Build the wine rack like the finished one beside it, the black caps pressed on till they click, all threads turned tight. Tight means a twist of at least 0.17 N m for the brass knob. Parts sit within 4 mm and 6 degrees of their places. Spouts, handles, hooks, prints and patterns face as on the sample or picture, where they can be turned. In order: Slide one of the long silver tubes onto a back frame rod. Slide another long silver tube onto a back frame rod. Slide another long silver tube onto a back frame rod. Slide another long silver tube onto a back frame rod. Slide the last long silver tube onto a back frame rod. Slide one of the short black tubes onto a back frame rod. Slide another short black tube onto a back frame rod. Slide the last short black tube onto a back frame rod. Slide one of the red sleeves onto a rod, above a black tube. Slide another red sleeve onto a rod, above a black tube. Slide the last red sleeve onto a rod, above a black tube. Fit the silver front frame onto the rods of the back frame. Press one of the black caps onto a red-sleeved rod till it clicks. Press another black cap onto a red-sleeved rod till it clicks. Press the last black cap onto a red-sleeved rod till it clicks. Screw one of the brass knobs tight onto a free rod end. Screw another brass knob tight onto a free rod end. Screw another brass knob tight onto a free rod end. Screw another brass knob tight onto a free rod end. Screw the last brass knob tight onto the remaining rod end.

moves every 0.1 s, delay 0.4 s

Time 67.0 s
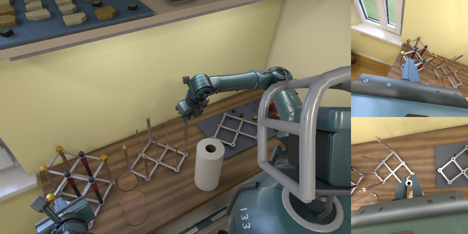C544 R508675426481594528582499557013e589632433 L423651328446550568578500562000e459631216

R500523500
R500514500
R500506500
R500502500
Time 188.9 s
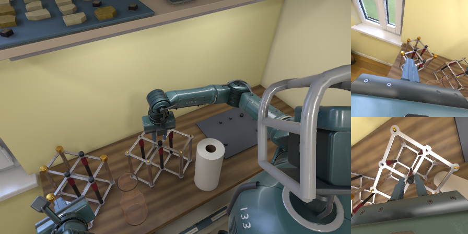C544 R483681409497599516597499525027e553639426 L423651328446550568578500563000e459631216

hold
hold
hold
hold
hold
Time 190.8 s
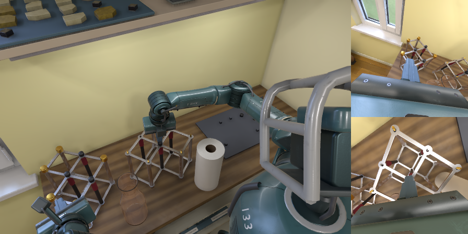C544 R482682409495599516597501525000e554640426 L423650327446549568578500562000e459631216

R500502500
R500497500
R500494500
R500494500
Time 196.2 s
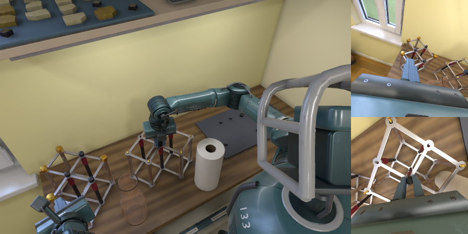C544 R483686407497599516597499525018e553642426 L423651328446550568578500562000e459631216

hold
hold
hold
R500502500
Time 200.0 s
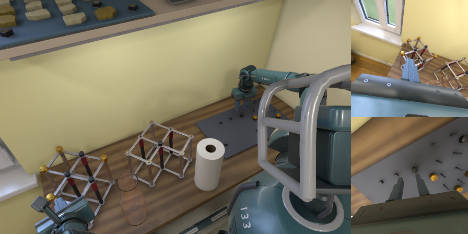C544 R583713487501600500597499526032e617634426 L423651328446550568578500562000e459631216

hold
hold
hold
R502506500
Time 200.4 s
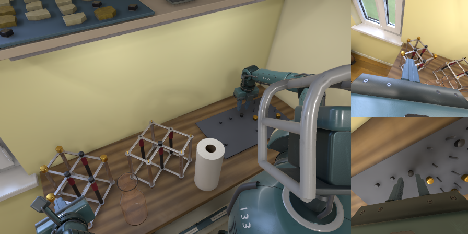C544 R584713488501600500596499527032e617634426 L423651328446550568578500563000e459631216

R504513499500501500500
R503520499
R501523499
R500521499499500500500
R500515500
hold
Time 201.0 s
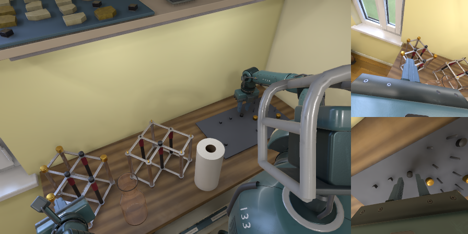C544 R585717488501600500597499526032e617634426 L423651328446550568578500562000e459631216

R500502500
hold
hold
R501500500500501500468
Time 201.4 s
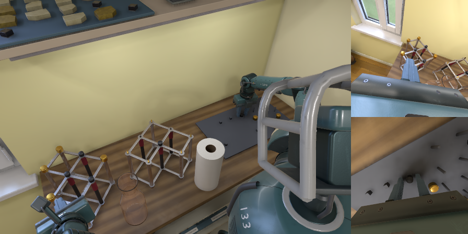C544 R585724488501600499597499526032e614638427 L423651328446550568578500562000e459631216

hold
R500500500500500500500
hold
hold
hold
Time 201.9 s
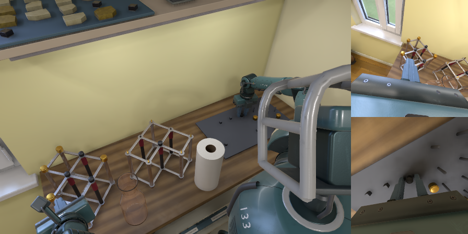C544 R585724487501600499597499525018e614638427 L423651328446550568578500563000e459631216

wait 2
R495488497
R487476493
R475469485
R465471478
R458474474
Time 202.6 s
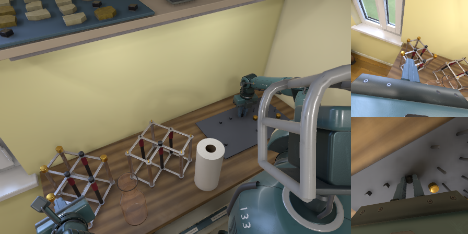C544 R585724487501600499597499526017e614637427 L423651328446550568578500563000e459631216

R455477472
R454480471
R455481472
R455481472e484503506
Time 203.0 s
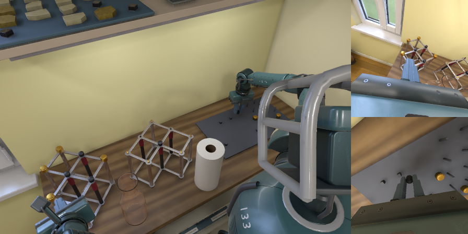C544 R573712481501600500597499526017e617634426 L423651328446550568578500563000e459631216

R454481472e479503507
R454480471e476503507
R454481471
R454481471
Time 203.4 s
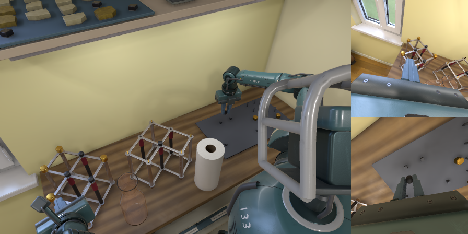C544 R554704470501600500597499526017e612635428 L423651328446550568578500563000e459631216

R454481471
R455480472
R455481472
R455481472
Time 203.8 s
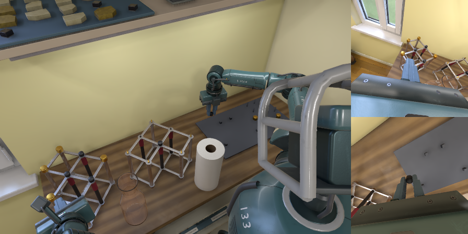C544 R535696459501600500597499526017e601637431 L423651328446550568578500563000e459631216

R455481471
R454481471e456496496
R454482471e456492494
R454485471e454493491
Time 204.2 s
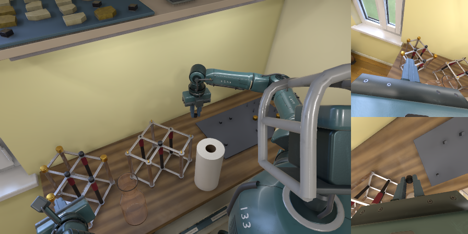C544 R515688448501600500597499526017e585638433 L423651328446550568578500563000e459631216

R454487470
R452490470
R452494470
R452498470
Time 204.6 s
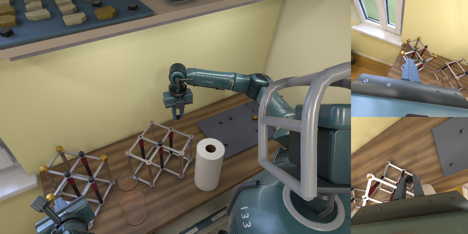C544 R496680436501600500597499526017e566636431 L423651328446550568578500563000e459631216

R455501471
R466507478
R479511487
R491509496
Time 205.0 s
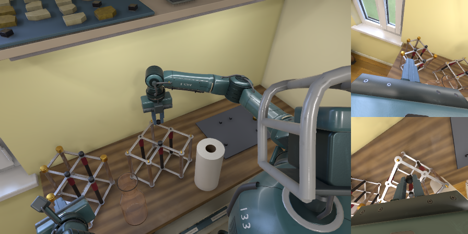C544 R476677425502600500597498526017e546634423 L423651328446550568578500563000e459631216

hold
hold
hold
hold
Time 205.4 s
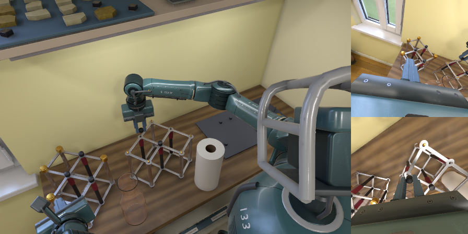C544 R463680417501600500597499526017e536635416 L423651328446550568578500563000e459631216

R500505500
R500509500
R500512500
R500511500
R500507500
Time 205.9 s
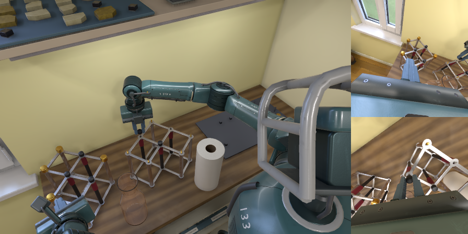C544 R463680417501600500597499526017e536635416 L423651328446550568578500562000e459631216

hold
hold
hold
hold
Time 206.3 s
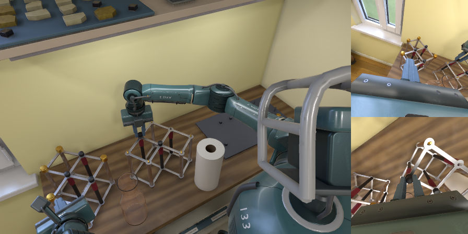C544 R463685417501600500597499526017e536637416 L423651328446550568578500563000e459631216

R500499500
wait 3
R500502500
R500505500
R500508500
R500510500
R500514500
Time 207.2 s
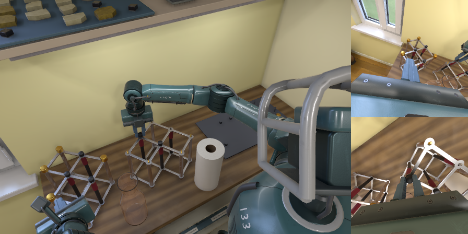C544 R463685417501600500597499526017e536637416 L423651328446550568578500563000e459631216

R500518500
R500521500
R500525500500500499500
hold
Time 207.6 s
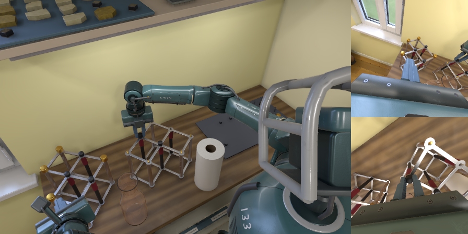C544 R463685417500600500597500526017e536637416 L423651327446549568578500562000e459631216

hold
hold
R501514500
R501508500
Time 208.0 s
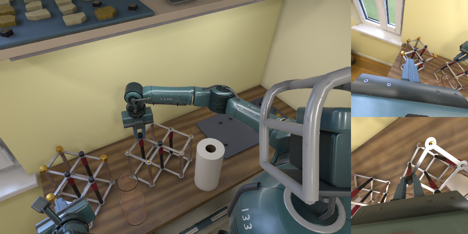C544 R463686417500600501597500526017e536638416 L423650327446549568578500562000e459631216

R501504500
R500501500
R500499500
R500498500
hold
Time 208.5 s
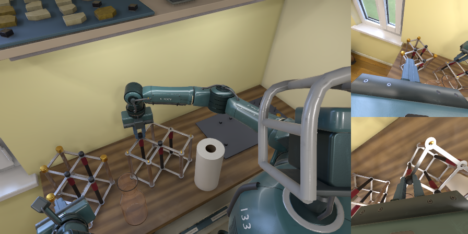C544 R463686417501600501597499526017e536638416 L423651327446550568578500563000e459631216

hold
hold
R500497500
R500494500
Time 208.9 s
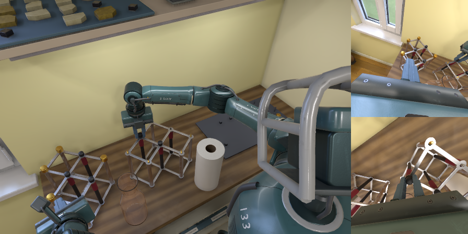C544 R463686417501600500597499526017e536638416 L423651327446550568578500563000e459631216

R500493500
R500495500
R500500500
R500504500
R500507500
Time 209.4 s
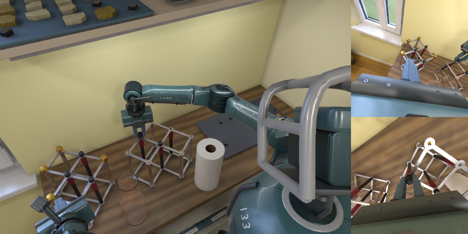C544 R463684417501600500597499526017e536637416 L423651328446550568578500563000e459631216

R500506500
hold
hold
hold
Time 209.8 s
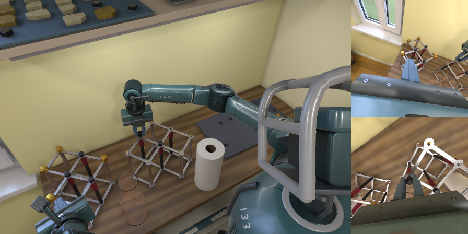C544 R463684417501600500597499526017e536637416 L423651328446550568578500562000e459631216

R500501500500500500510
hold
hold
hold
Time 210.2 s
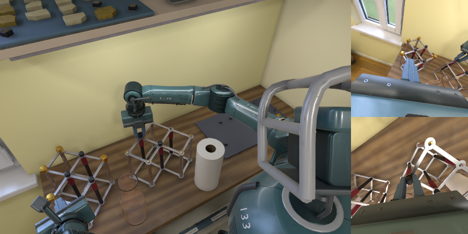C544 R463686417501600500597499526017e536637416 L423651328446550568578500563000e459631216

R500499500
R500497500
R500496500
hold
hold
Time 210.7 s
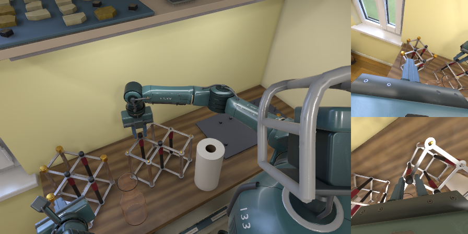C544 R463686417501600500597499526027e536637416 L423651328446550568578500563000e459631216

hold
R500492500
R500486500
R500488500
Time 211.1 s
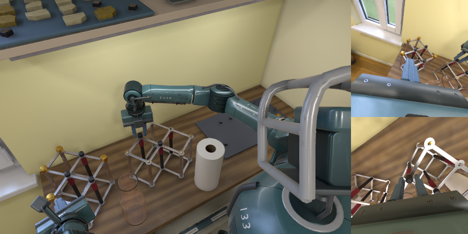C544 R463685417501600500597499526027e536637416 L423651328446550568578500563000e459631216

R500496500
hold
R500500500
R500500500500500500472
hold
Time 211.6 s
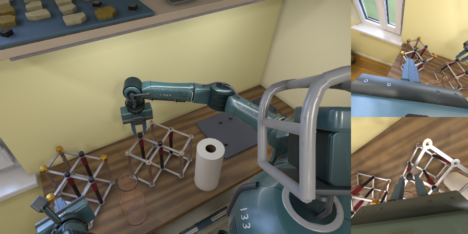C544 R463681417501600500597499526027e536635416 L423651327446550568578500563000e459631216

R500500500
hold
hold
hold
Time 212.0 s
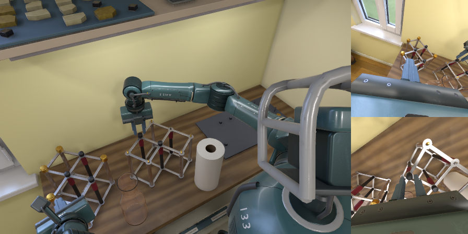C544 R463681417501600500597499526019e536635416 L423651328446550568578500563000e459631216

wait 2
R500503500
R500506500
R500510500
R500512500
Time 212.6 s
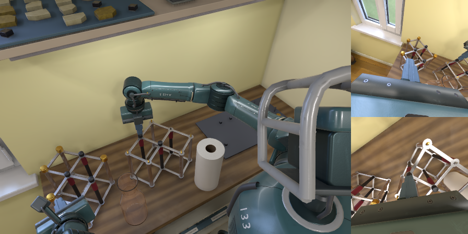C544 R463681417501600500597499526000e536635416 L423651328446550568578500563000e459631216

R500514500
R500519500
R500523500
R501526500
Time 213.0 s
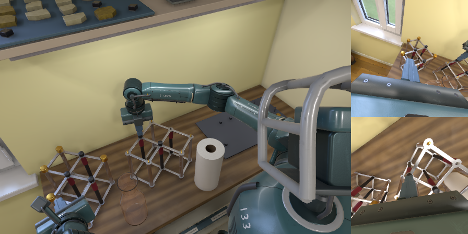C544 R463682417500600501597500526000e536636416 L423651327446550568578500562000e459631216

hold
R500525500
R500519500
R500513500
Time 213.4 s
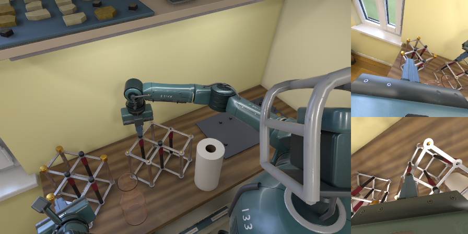C544 R463683417499600501597500525000e536636416 L423650327446549568578500562000e459631216

R500507500
R500501500
R500497500
R500494500
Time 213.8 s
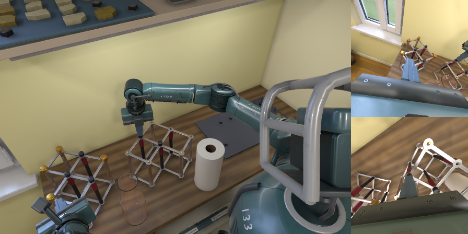C544 R463683417500600501597500526000e536636416 L423651327446550568578500563000e459631216

R500494500
R500497500
hold
hold
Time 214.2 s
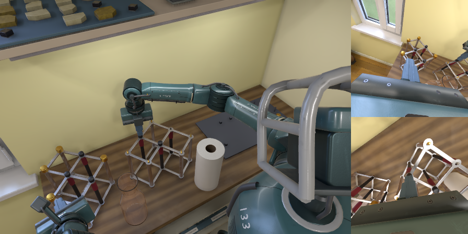C544 R463681417501600500597499526000e536635416 L423651328446550568578500563000e459631216

R500500500500500500528
hold
R500500500
hold
hold
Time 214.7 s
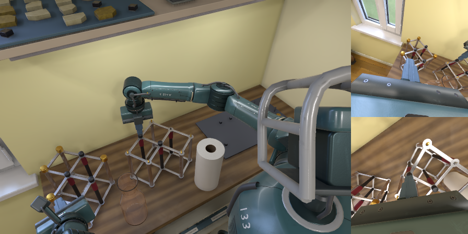C544 R463681417501600500597499526000e536635416 L423651328446550568578500563000e459631216

hold
R500503500
R500508500
R500511500
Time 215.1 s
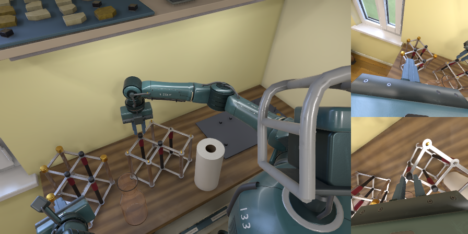C544 R463681417501600500597499526028e536635416 L423651328446550568578500562000e459631216

R500512500
R500508500
R500504500
hold
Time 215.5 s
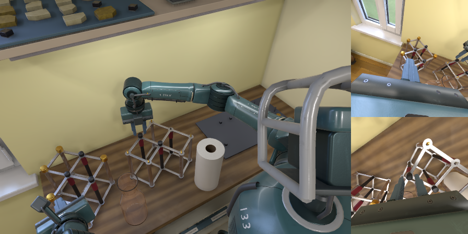C544 R463682417501600500597499526028e536635416 L423651328446550568578500563000e459631216

hold
R500500500500500500472
hold
hold
